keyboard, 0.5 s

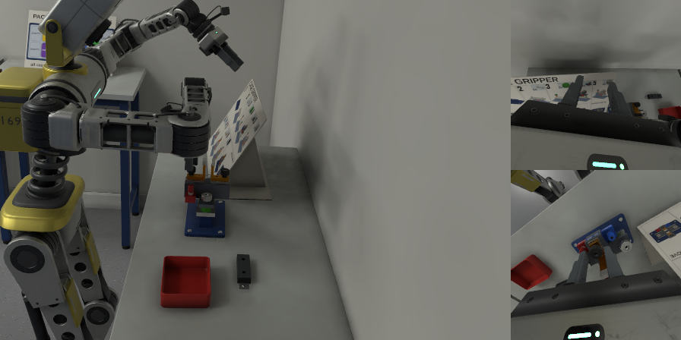R -120 650 1420, 0 100 0, 24 0 97, 30. L -19 431 1667, 76 64 -14, -19 0 -98, 45. Base. Camera 821, 4 42 91, 100 -8 0

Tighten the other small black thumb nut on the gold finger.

R> q57
